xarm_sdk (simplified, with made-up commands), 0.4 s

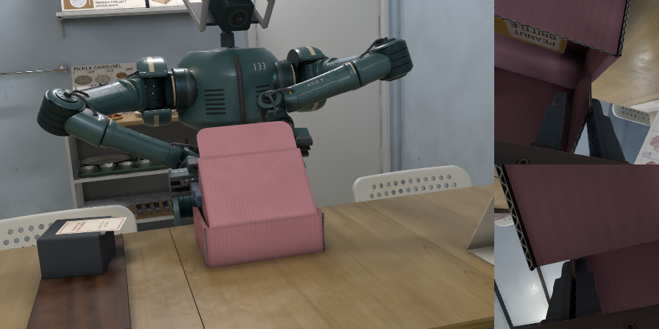R 504 -168 109, 99 -3 -15, 4 100 2, 2. L 487 29 124, 79 -1 -62, -3 100 -6, 22. Base. Camera 1559 -310 398, -95 21 -21, 23 97 -6
right.set_servo_cartesian([504.4, -167.7, 108.8, 171.8, 81.5, 169.9])
right.set_gripper_position(18)
left.set_servo_cartesian([487.2, 28.6, 123.9, -174.3, 51.5, -173.7])
left.set_gripper_position(174)
base.move(0.0, 0.0, 0.0)

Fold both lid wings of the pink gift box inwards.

right.set_servo_cartesian([504.3, -169.0, 106.0, 174.1, 80.8, 171.8])
right.set_gripper_position(3)
left.set_servo_cartesian([459.6, 32.8, 157.9, -177.0, 50.2, -181.5])
left.set_gripper_position(173)
